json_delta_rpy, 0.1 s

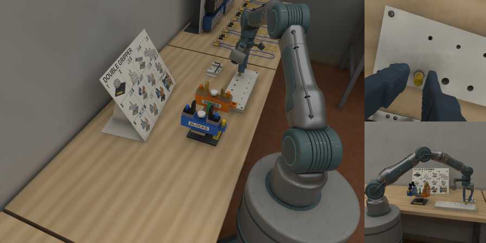R 486 -523 928, 0 0 -100, -22 97 0, 22. Base. Camera 10 661 1695, 42 -61 -67, -81 -59 3

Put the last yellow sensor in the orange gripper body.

{"arm": {"position": {"x": 0.2, "y": -0.2, "z": -6.5}}}
